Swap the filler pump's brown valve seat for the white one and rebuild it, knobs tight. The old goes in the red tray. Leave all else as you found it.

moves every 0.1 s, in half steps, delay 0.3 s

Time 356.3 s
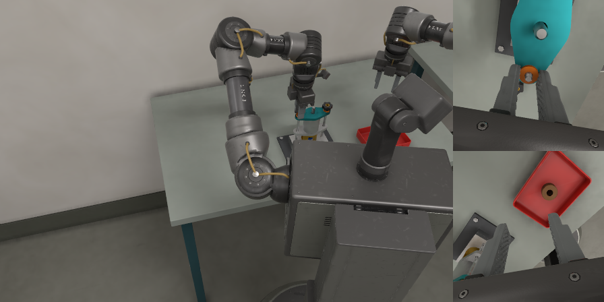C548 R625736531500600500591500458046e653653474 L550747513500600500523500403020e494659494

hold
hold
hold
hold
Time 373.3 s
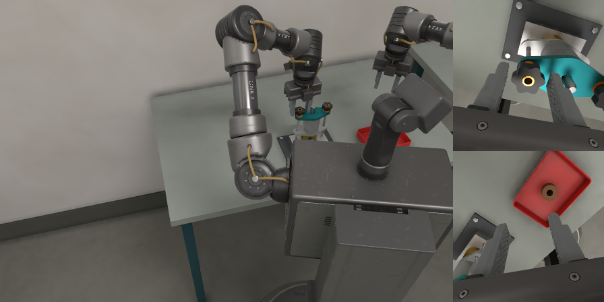C548 R625736531500600500591500458046e653653474 L551744513500600500596500529045e500646486

L500500500500378500500
L500500500500378500500
L500500500500378500500
L500500500500378500500e493514508
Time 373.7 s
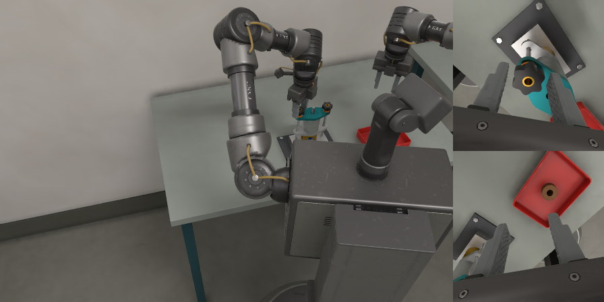C548 R625736531500600500591500458046e653653474 L550745513500600500553500585045e499648488

L500500500500380500500
L501500498500380500500
L501500498500378500500
L500498500500378500500e493512508
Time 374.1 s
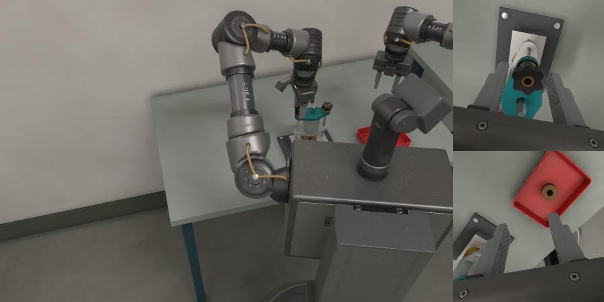C548 R625736531500600500591500458046e653653474 L550745513500600500472500596045e497652490

L498500499500380500500
L500500500502378501500
L500500500500378500500
L500500500500378500500e501498498
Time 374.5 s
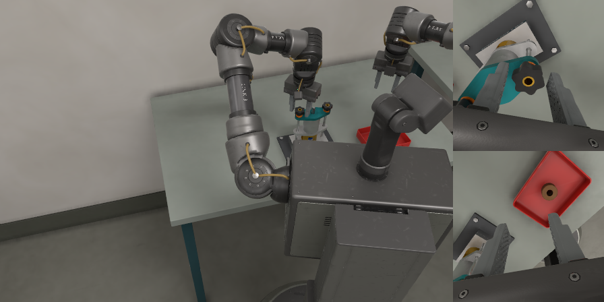C548 R625736531500600500591500458046e653653474 L550744513500600500410500543045e495655492

L500500500500376500500e503490495
L501500498500378500500
L501500498500378500500e498506504
L498500499500378500500e502494496
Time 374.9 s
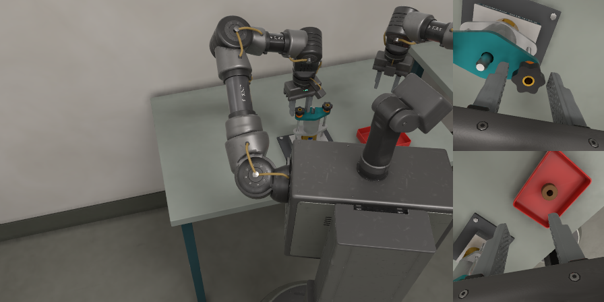C548 R625736531500600500591500458046e653653474 L550745513500600500413500451045e495656493

L499498502500378500500
L500498500500378500500e498506504
L501500498498380499500e501498498
L500500500498380499500e502492496
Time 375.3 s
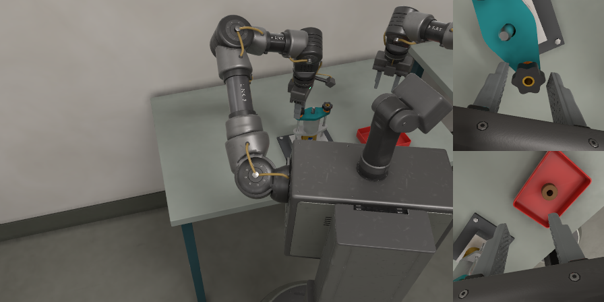C548 R625736531500600500591500458046e653653474 L550745513500600501469500405045e495657493

L500500500500378500500
L500500500500378500500
L500502500500402500500e495512504
L498500499500448500500
